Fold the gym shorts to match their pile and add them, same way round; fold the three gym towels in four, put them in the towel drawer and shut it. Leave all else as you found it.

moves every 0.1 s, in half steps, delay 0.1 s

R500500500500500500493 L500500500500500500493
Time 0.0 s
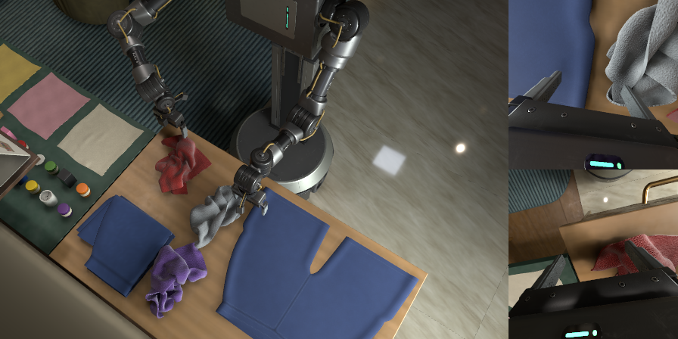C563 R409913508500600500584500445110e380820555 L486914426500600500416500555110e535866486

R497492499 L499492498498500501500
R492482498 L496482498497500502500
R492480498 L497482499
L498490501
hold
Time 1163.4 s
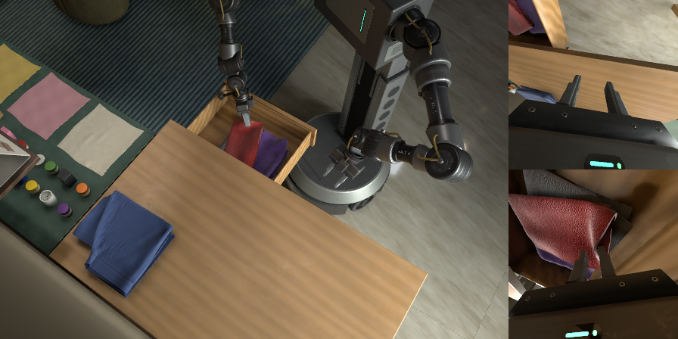C563 R483936530515593466499535594020e465826596 L557889438456587478567515427044e624797405

R503472517500506500500
R503468517500506500503
R504466515500506500500
R504466512497508501504
R502466511497510501500
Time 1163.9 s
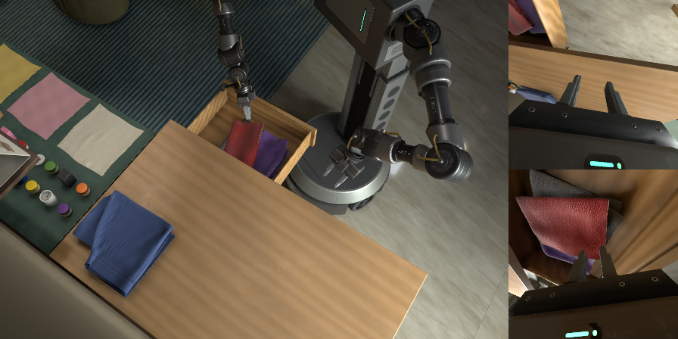C563 R484928534512592464505536593024e462821603 L557889438456587478567515427044e624797405

R502464511497510501500
R502464511497508501500
R502466511496508499503
R504466512496510499500e492480526
R506466513497510501500
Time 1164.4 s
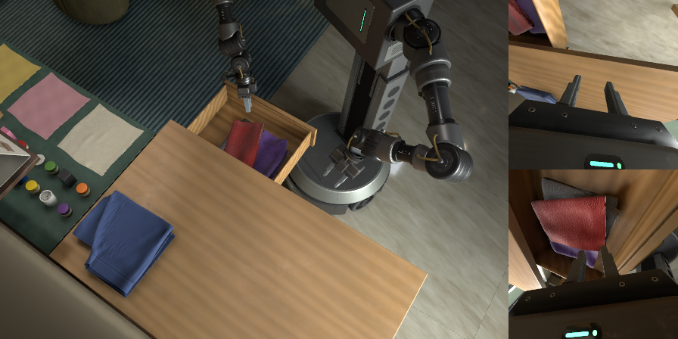C563 R484919537509591460512538592027e459817611 L557888438456587478567515427044e624797405

R507466512496510502500
R506466513494510501503
R506466516494510501500
R506468516494508501500
R507472514497508501500
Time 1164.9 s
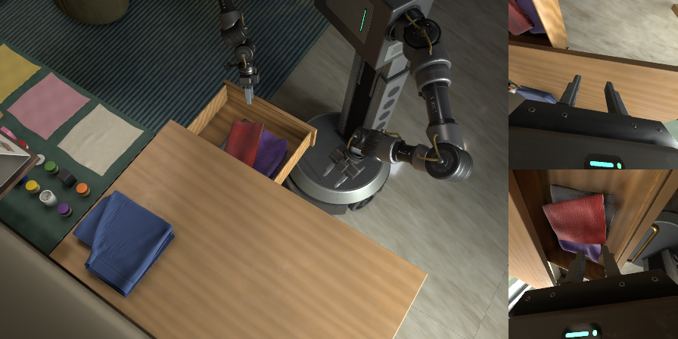C563 R486910541504590456520543588030e458813619 L557888438456587478567515427044e624797405

R506474513497508501500
R505480511497506501500
R504486508497504501500
R504492505
R501498503
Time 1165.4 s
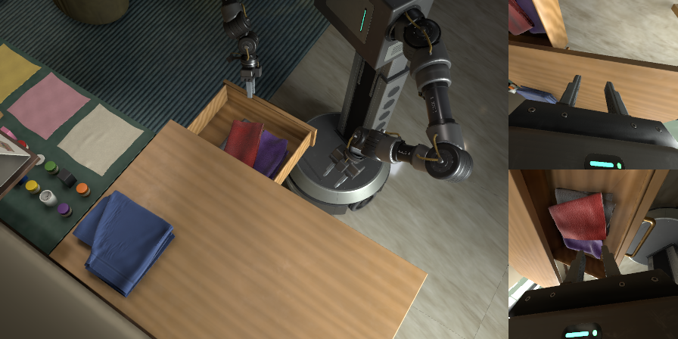C563 R487906543501589454523544587030e459811623 L557888438456587478567515427044e624797405

hold
hold
R508500506499504502500
R514500512497510505500
R523504520496516507500
R527506525494522508500
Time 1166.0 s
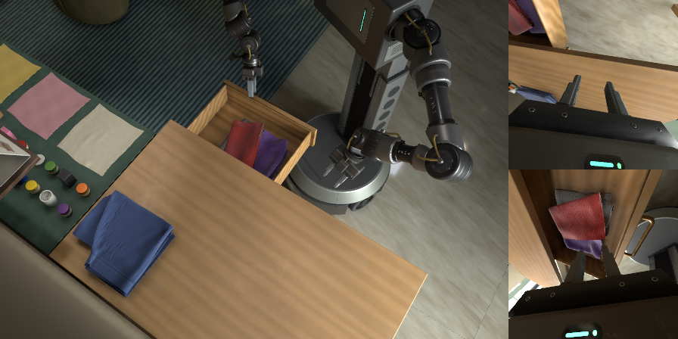C563 R489906545497588453526546585030e460814626 L557889438456587478567515427044e624797405

R530510530492526512500e526544537
R533512529491528513500e539560543
R535516531492528512500
R535518531492528512500e580596561
R535522531492526512500e603610562
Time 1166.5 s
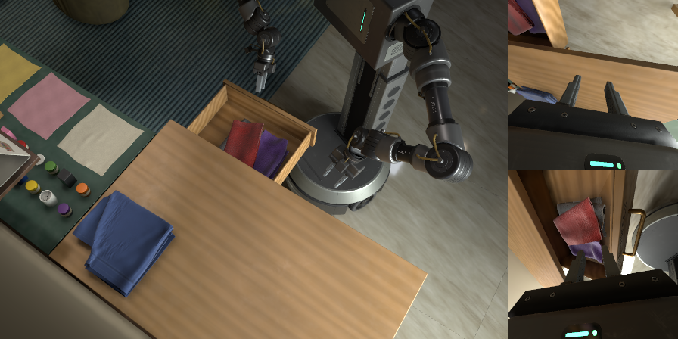C563 R498909552476583450541555573030e472831638 L557888438456587478567515427044e624797405

R536528536492522512500e610608547
R535534538489514512500
R536542536488506511500
R537552532488502511500
R539558528489500509500
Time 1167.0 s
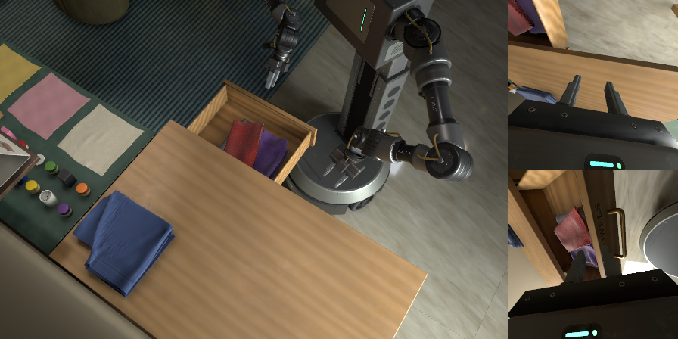C563 R507918561465578448544563564030e494850647 L557888438456587478567515427044e624797405

R537564524489500509500
R529564517487500508500e541532493
R519566503488500507500
R509566489492500504500
R497564476495500504500
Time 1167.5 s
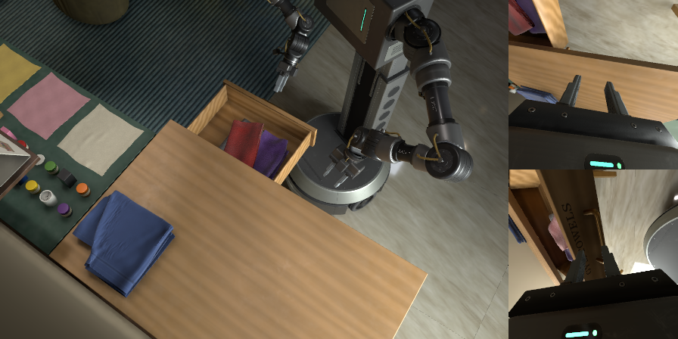C563 R515936565459569440539573556030e505858645 L557888438456587478567515427044e624797405

R487562469496500502500
R481552468
R478542468
R480530469
R482520476
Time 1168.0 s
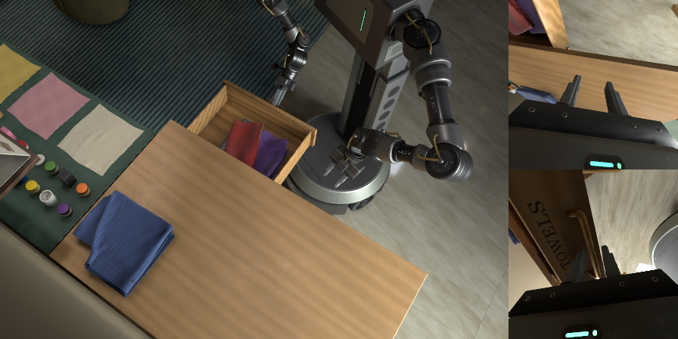C563 R510949557458567439538574555030e508863636 L557888438456587478567515427044e624797405

R490510486
hold
hold
hold
R500500500500500500470
hold
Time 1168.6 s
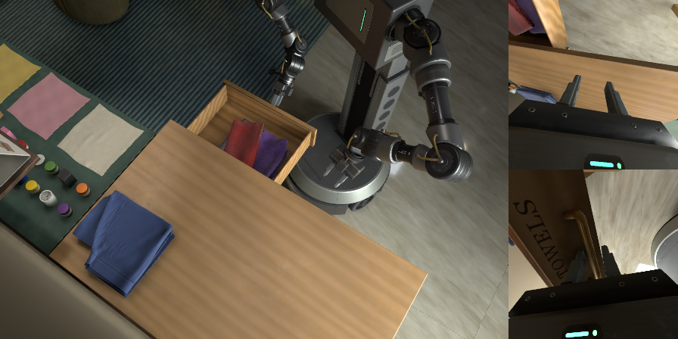C563 R509950555458567439539574555030e508864634 L557888438456587478567515427044e624797405

hold
hold
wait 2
R501502503500500500500
hold
hold
